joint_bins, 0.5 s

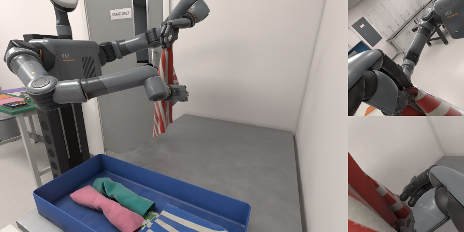R joints 60 28 -48 77 117 -48 18, 582 147 1070, -58 72 -38, 78 63 0, 33, tips 16 22 124, 26 71 125, 6 71 125, -15 72 121. L joints 93 57 -57 64 153 -104 -69, 550 127 1280, -17 -30 -94, 46 82 -34, 0, tips 16 -42 122, 24 -56 124, 6 -58 124, -13 -52 121. Torso joints 689. Base. Camera 1004 -626 1260, -46 83 -32, 88 48 0

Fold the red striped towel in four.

128 128 128 128 128 128 128 88 128 128 128 128 128 128 128 128 128 128 128 128 128 128 128 128 128 128 128 1 128 128 128 128 128 128 128 128 128 128 128 128 128 128 128 128
